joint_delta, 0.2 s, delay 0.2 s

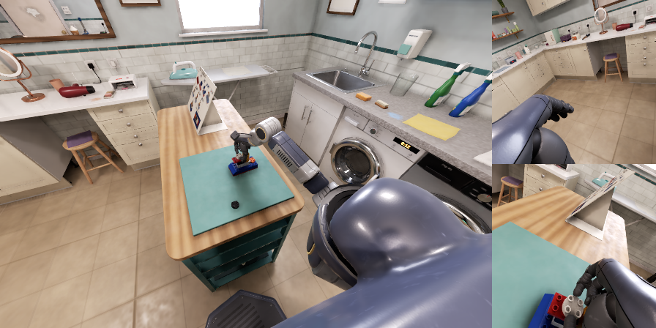R joints 60 52 -59 90 46 -73 24, 572 -314 91, 6 24 -97, 98 -17 2, 18, tips 16 21 107, 18 63 109, 7 45 66, -10 42 58, -21 41 53. L joints -37 -58 133 139 96 -89 27, 234 389 245, 35 -17 -92, -79 -58 -19, 96, tips 15 12 123, 21 -106 124, 4 -106 125, -13 -107 122, -28 -104 102. Torso joints 588. Base. Head -33 45. Camera 100 -44 591, 59 -39 -71, -55 -84 0

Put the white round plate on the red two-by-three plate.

R503491497497493507499485t500504498i501494497m500500499r500500500l500500499 L500499500500500500501500 B500500500
